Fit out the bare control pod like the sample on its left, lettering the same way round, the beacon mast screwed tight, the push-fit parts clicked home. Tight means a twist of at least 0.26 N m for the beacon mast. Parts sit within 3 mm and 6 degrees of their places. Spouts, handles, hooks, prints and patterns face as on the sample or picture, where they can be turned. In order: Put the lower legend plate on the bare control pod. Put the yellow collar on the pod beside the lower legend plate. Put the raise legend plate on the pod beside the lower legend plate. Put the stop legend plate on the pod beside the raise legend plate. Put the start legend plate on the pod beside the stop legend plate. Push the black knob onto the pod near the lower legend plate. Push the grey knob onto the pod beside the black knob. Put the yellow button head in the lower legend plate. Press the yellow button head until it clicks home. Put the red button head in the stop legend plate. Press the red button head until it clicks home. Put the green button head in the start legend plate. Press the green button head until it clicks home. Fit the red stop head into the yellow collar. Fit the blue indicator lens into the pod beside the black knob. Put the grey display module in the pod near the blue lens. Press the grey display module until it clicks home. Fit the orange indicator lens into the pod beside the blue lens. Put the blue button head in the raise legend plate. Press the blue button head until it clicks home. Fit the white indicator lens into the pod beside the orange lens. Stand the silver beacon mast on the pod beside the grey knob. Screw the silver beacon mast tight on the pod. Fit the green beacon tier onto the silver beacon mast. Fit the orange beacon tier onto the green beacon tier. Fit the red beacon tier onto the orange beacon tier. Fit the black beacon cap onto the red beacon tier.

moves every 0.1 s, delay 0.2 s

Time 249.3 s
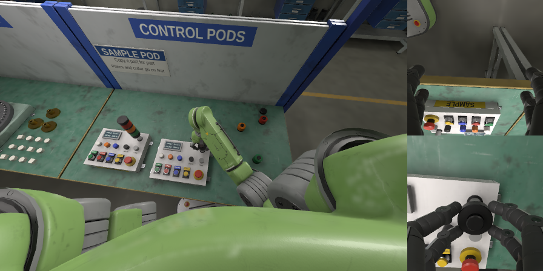C562 R499662324501600500600499497032t519476646i518525647m482524646r482476647e544613263 L355660239503595532400500510126t518574647i518426647m482426647r482574647e425624233 E490562

R501500500500502501500t500522491i500467484m500470486r500531485
R501499500500514501500t499522491i500466483m500470486r500532484
R501498500500527500500t499524489i500463480m500466483r500536481
R501498500500540500500i500464481m500468484r500535482
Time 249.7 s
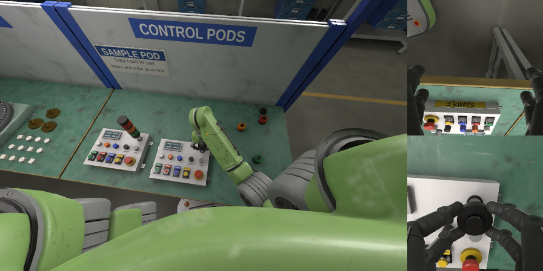C562 R499663324500600500600500494027t519478645i518522645m482521645r482478645e544613262 L355660239503595532400500510126t518574647i518426647m482426647r482574647e425624233 E490562

R501498500500549500500t499519492i500469486m500473488r500529487
R501498500501553500500t499521491i500467484m500471487r500531485
R501498500501554500500t499524489i500463480m500466483r500536481
R501498500500554500500t499527487i500459477m500463480r500540478
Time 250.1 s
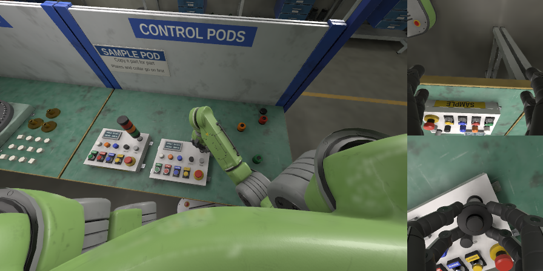C562 R499663324500600500579500439027t519478645i518522645m482521645r482478645e544616263 L355660239503595532400500510126t518574647i518426647m482426647r482574647e425624233 E490562

R501498500500554500500t499529486i500457475m500461478r500541476
R501498500500554500500
R501498500501554500500e499504501
R501498500501554500500
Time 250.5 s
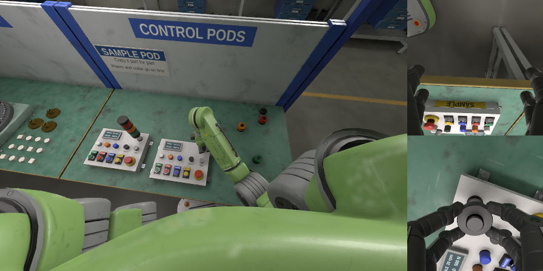C562 R499663324501600500514500401027t519479645i518521645m482520645r482479645e543620264 L355660239503595532400500510126t518574647i518426647m482426647r482574647e425624233 E490562

R502498499500554500500e500501500
R502498499500554501500e500499500
R502498499500554500500e500497499
R502498499501554500500e500498500
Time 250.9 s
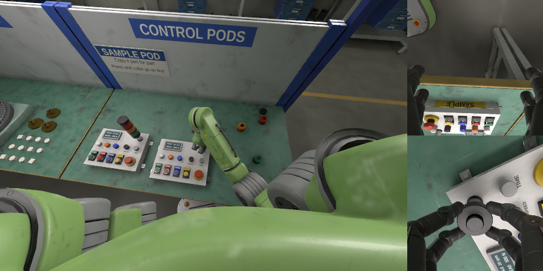C562 R499663324500600500441500420026t519479645i518521645m482521645r482479645e543623264 L355661239503595532400500510126t518574647i518426647m482426647r482574647e425624233 E490562

R501498499501554500500
R501498499500554500500e500500500
R501498499500554500500e500497500
R501498499500554500500e500498500
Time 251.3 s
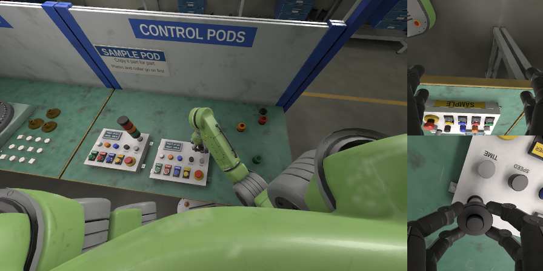C562 R499663324500600500401500484026t519479645i518521645m482520645r482479645e543623264 L355661239503595532400500510126t518574647i518426647m482426647r482574647e425624233 E490562

R501498499501553500500e500500500
R501498499500554500500e500499500
R501498499500554500500e500499500
R501498499500554500500e500500500
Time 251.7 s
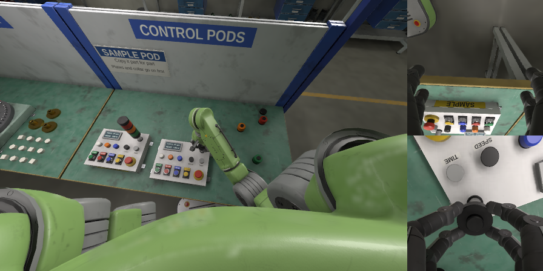C562 R499664324500600500418500557026t519479645i518521645m482520645r482479645e542623264 L355661239503595532400500510126t518574647i518426647m482426647r482574647e425625233 E490562

R501498499501554500500
R501498499500554500500
R501498499500550500500
R501498499500533500500
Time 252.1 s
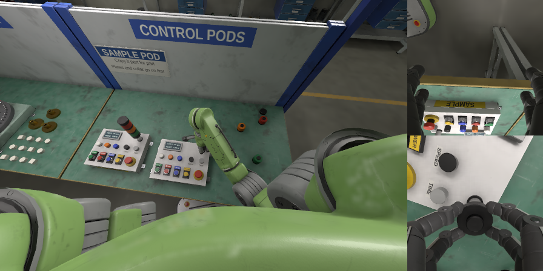C562 R499664324500600500481500598026t519479645i518521645m482520645r482479645e542624264 L355661239503595532400500510126t518574647i518426647m482426647r482574647e425625233 E490562

hold
hold
hold
hold
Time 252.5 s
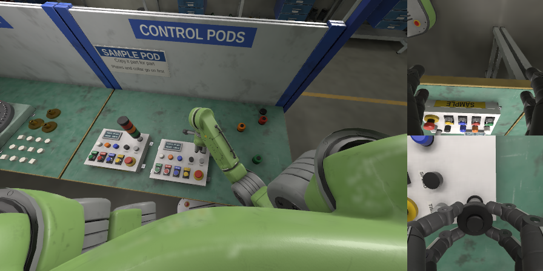C562 R499664324500600500519500598026t519479645i518521645m482521645r482479645e542627265 L355661239503595532400500510126t518574647i518426647m482426647r482574647e425625233 E490562

R501497499
R500496499
hold
hold
R501499499500500500500
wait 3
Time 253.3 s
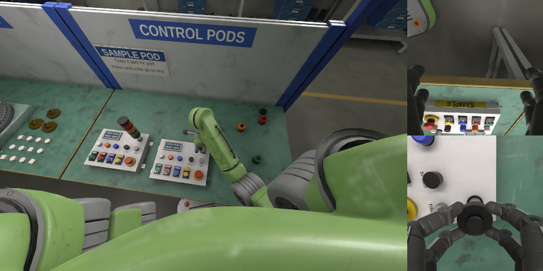C562 R499664324500600500518500598026t519479645i518521645m482520645r482479645e542627265 L355661239503595532400500510126t518574647i518426647m482426647r482574647e425625233 E490562

R501500499500500500500
hold
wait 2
R501499499t499527486i501459477m501463480r501539478
R501497499500503500500t499514495i500478492m500480493r500521492
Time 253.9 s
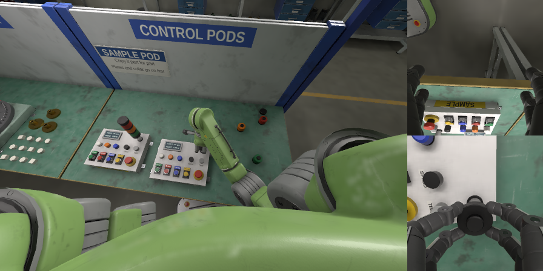C562 R499664324500600500518500598026t519479645i518521645m482520645r482479645e542627265 L355661239503595532400500510126t518574647i518426647m482426647r482574647e425625233 E490562

R500496499500504500500t500499500i500499500m500499500r500501500
R500496499i500501500m500501500r500499500
R500496499500498500500t500499500r500499500
R500497499500487500500t500499499i500501499m500501499r500499499
R501498499500475500500t500498499i500501499m500501499r500498499
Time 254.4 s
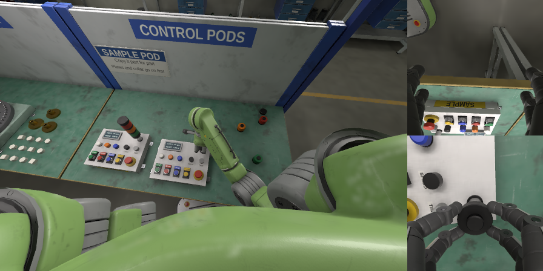C562 R499663324501600500520500598031t519476645i518524646m482523646r482477646e542627265 L355661239503595532400500510126t518574647i518426647m482426647r482574647e425625233 E490562

R501500499500461500500t500494501i500506500m500505500r500495500
R501500499500450500500t499494502i500506501m500507501r500494501
R501500499500444500500
R502500500500443500500m500503501
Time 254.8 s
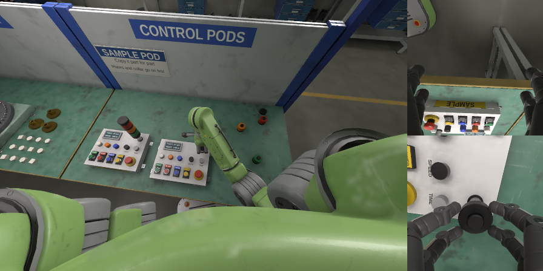C562 R499663324501600500487500599037t519474645i518526646m482526645r482474645e542625265 L355661239503595532400500510126t518574647i518426647m482426647r482574647e425625233 E490562

R502500500500443500500
R501499499500443500500
R501499499500443500500
R501500499500443500500
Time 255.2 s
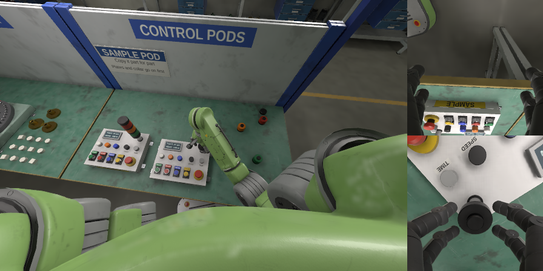C562 R499663324500600501419500559045t518470647i518531647m482531646r482469646e543622264 L355661239503595532400500510126t518574647i518426647m482426647r482574647e425625233 E490562

R501500500500443500500
R501500500500443500500
R501500500500443500500
R501500500500443500500
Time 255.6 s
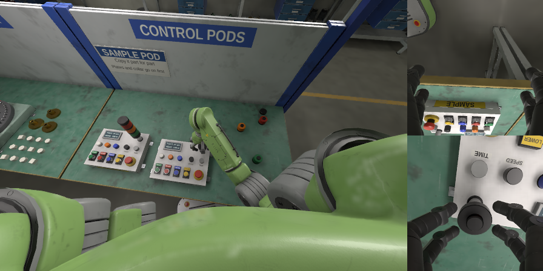C562 R499663324500600501402500481045t518470647i518531647m482531646r482469646e543618263 L355661239503595532400500510126t518574647i518426647m482426647r482574647e425625233 E490562

R501499499500443500500
R501499499500443500500e501496499
R501499499501443500500
R501500500501447500500e500499500
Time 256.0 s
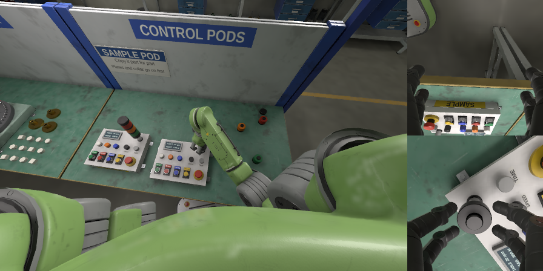C562 R499663324500600500447500416045t518470647i518531647m482531646r482469646e544614263 L355661239503595532400500510126t518574647i518426647m482426647r482574647e425625233 E490562

R501500500500466500500
R501500500500486500500
hold
hold
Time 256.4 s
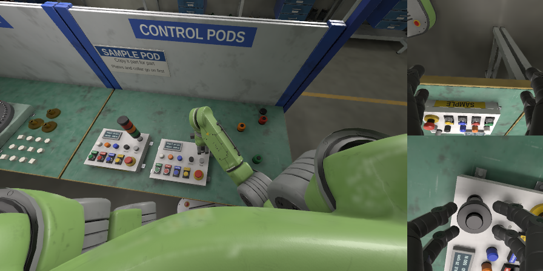C562 R499662324500600500513500401045t518470647i518531647m482531646r482469646e544613262 L355661239503595532400500510126t518574647i518426647m482426647r482574647e425624233 E490562

hold
hold
R502500500
R502501500
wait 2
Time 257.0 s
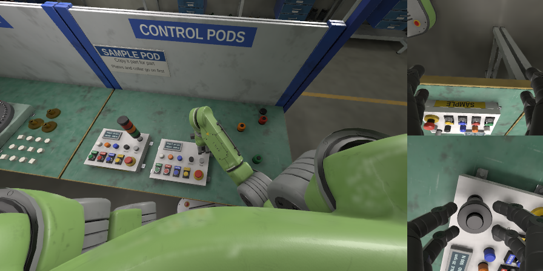C562 R499662324500600500515500401045t518470647i518531647m482531646r482469646e544613262 L355661239503595532400500510126t518574647i518426647m482426647r482574647e425624233 E490562

hold
Rt500506500i500494500m500495500r500505500
Rt500511500i500489500m500489500r500511500
Rt500503499i500495499m500496499r500504499
Rt500513496i500481494m500481494r500519494
Rt500524490i500466484m500467485r500533485
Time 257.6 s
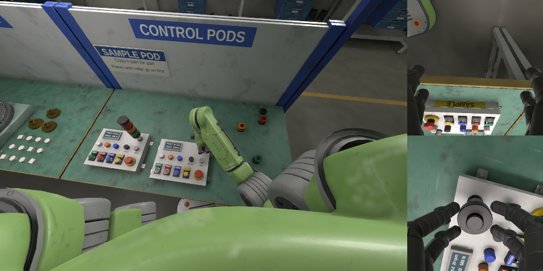C562 R499663324500600500515500401035t518475647i518526647m482527646r482474646e544613262 L355661239503595532400500510126t518574647i518426647m482426647r482574647e425624233 E490562

Rm500469486
R501499499500507500500m500471487
R501499499500520500500t500525489i500465482m500467484r500534483
R501499499500535500500t500528486i500461478m500463480r500538479
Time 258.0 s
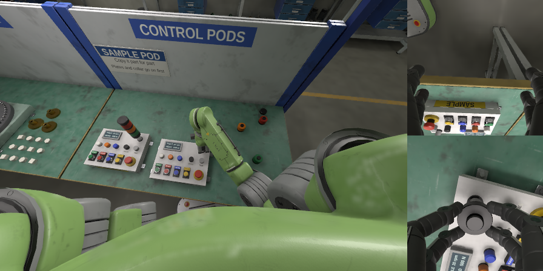C562 R499663324500600500515500401028t519478646i518522646m482521645r482478645e544613262 L355661239503595532400500510126t518574647i518426647m482426647r482574647e425624233 E490562

R501499499500548500500t500531484i500458475m500460477r500542476
R501500499500498500500i500459476r500540477
Rm500462478
Rm500464479
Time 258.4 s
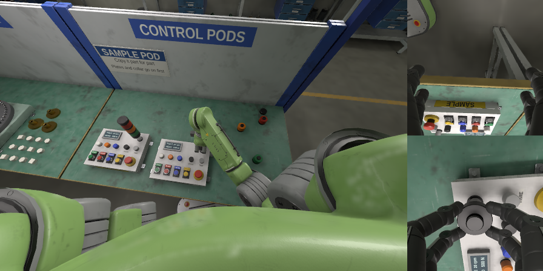C562 R499663324500600501474501403027t520478645i518521645m482520645r482480645e544616262 L355661239503595532400500510126t518574647i518426647m482426647r482574647e425624233 E490562

hold
hold
R503499500500506500500
R503499500500512500500
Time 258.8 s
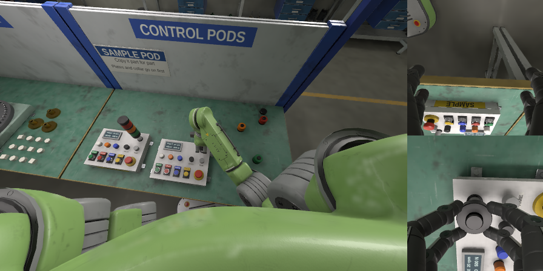C562 R499663324500600500492500400028t521478645i518522645m482518644r482480645e544615262 L355661239503595532400500510126t518574647i518426647m482426647r482574647e425624233 E490562

R503499499500515500500
R503499499500515500500t497530485i501458476m501465480r501538478
R503499499500512500500
R503500499500508500500i501458476m501465480r501538478
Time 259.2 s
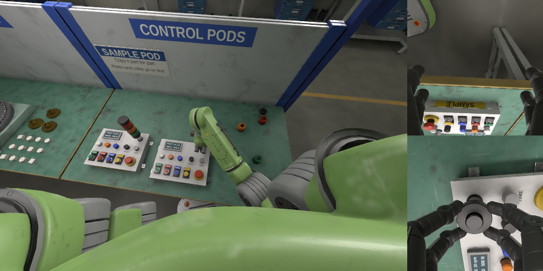C562 R499663324500600500480500402028t521478645i518522645m482518644r482480645e544616263 L355661239503595532400500510126t518574647i518426647m482426647r482574647e425624233 E490562

R502499499500500500500i501457475m501464479r501538477
Ri501457476m501464480r501538478
Rt498531484i501457475m501464479r501538477
Ri501457475m501464479r501539477
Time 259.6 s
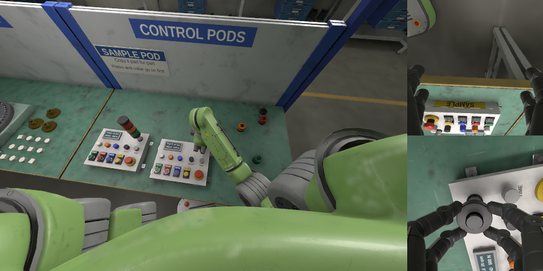C562 R499663324499600500473500404029t520478645i518522645m482518644r482481645e544616263 L355661239503595532400500510126t518574647i518426647m482426647r482574647e425624233 E490562

Ri501457475m502464479r502539477
Ri502457475m502464479r502539477
Ri502457475m502464480r502539477
Ri502457475m502464480r502539477e499505501
Rt498528486i502461479m502467482r502536480e499510502 Le500499500
R502500499t499513495i501480493m501484494r501518493
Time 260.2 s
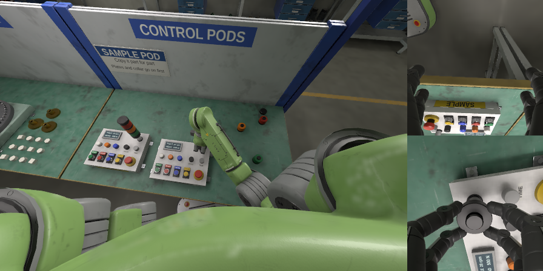C562 R499663324500600500474500403029t520478645i518522645m482518644r482481645e544616263 L355661239503595532400500510126t518574647i518426647m482426647r482574647e425624233 E490562

Rt500499500i500500501m500500501r500500501
Ri500501500m500501500r500499500
Rt500499500i500501500m500501500r500499500
R502500499t500499499i500501499m500501499r500498499
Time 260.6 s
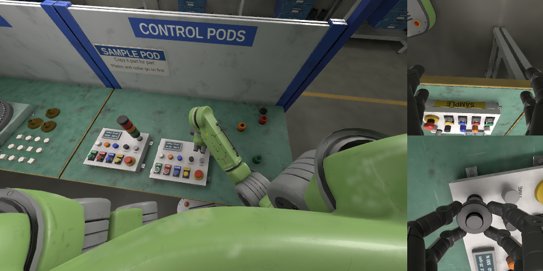C562 R499662324500600500474500404031t520476645i518523646m482519645r482480646e543618263 L355660239503595532400500510126t518574647i518426647m482426647r482574647e425623233 E490562

R502499499t500497500i500503500m500503500r500497500
R503491500t499493500i500507500m500510500r500491500
R504480501t498493501i500506501m500512501r500489501
R514475509t499497501m500508501
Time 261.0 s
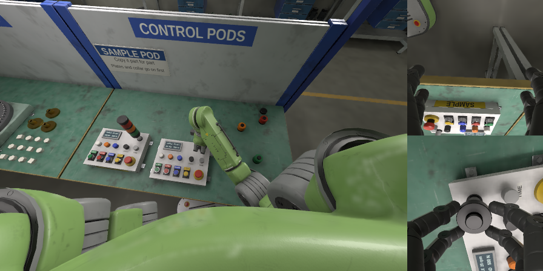C562 R499662324500600500473500404036t520473645i518526646m482522645r482477645e543618263 L355660239503595532400500510126t518574647i518426647m482426647r482574647e425623233 E490562

R528477520500499500500t499500501m500503501r500497501
R541490528500498500500
R549505530500498500500r500501500
R554515526500498500500r500501500
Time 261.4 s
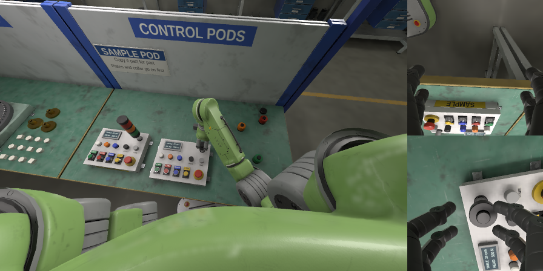C562 R504653328499600500473500404047t519468646i518531646m482532646r482467646e543612265 L355660239503595532400500510126t518574647i518426647m482426647r482574647e425623233 E490562

R557517520500497499500
R559517513501497499500
R560517508501497499500
R561517502
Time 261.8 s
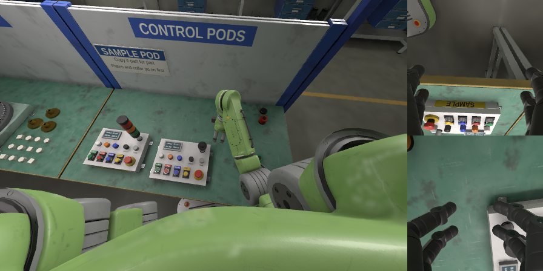C562 R525657339499600499476499403047t518468647i518531647m482532646r482468647e545613267 L355660239503595532400500510126t518574647i518426647m482426647r482574647e425623233 E490562

R561517497500498499500
R559517493500497499500
R556517490500497499500
R546514489
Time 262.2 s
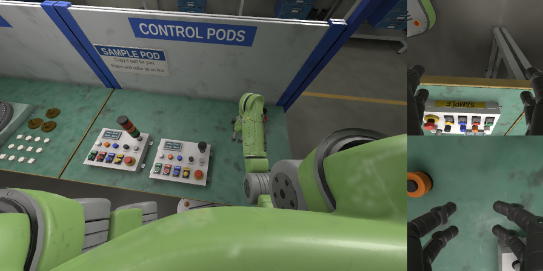C562 R550664341499600500479500402047t518468647i518531647m482532646r482468647e548615265 L355660239503595532400500510126t518574647i518426647m482426647r482574647e425623233 E490562

R534510490
R520506494
hold
hold
